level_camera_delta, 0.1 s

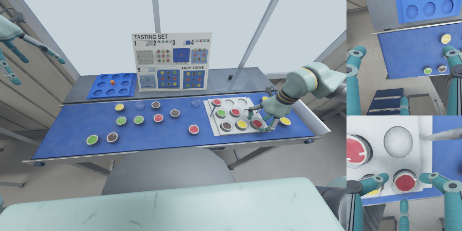R 405 458 293, 0 100 0, 83 0 -56, 64, tips 0 -41 147, 35 20 146, -34 20 146. L -496 233 384, 0 100 0, 89 0 47, 142, tips 0 82 147, 71 -41 147, -71 -41 147. Base. Camera 504, 0 81 58, 100 0 0

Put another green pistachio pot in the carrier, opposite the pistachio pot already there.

R463474497500500500513t500494500i505504500m494504500 L500500500 B500500500
